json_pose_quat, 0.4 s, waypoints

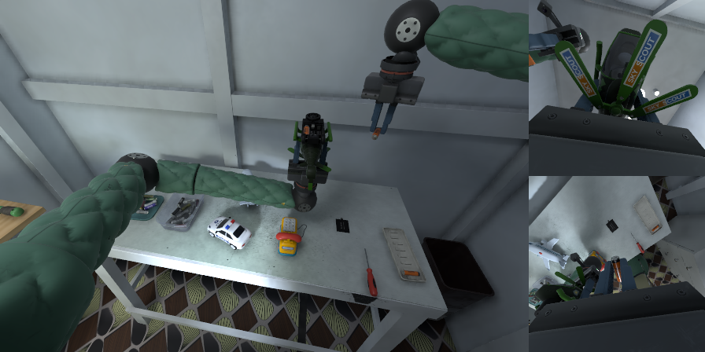R 686 -193 438, -1 -4 -100, -42 -91 4, 13. L 651 -30 398, 0 1 100, -1 100 -1, 57. Base. Head 9 39. Camera 149 11 689, 76 13 -64, 16 -99 0
{"right": {"position": [0.686, -0.193, 0.438], "rotation": [0.022, 0.976, -0.216, 0.002], "gripper": 0.013}, "left": {"position": [0.651, -0.030, 0.398], "rotation": [1.000, -0.003, -0.001, 0.005], "gripper": 0.057}, "base": [0.000, 0.000, 0.000], "head": [0.164, 0.681]}

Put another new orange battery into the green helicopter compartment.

{"right": {"position": [0.662, -0.093, 0.480], "rotation": [0.028, 0.996, -0.080, 0.004], "gripper": 0.011}, "left": {"position": [0.651, -0.030, 0.399], "gripper": 0.047}}
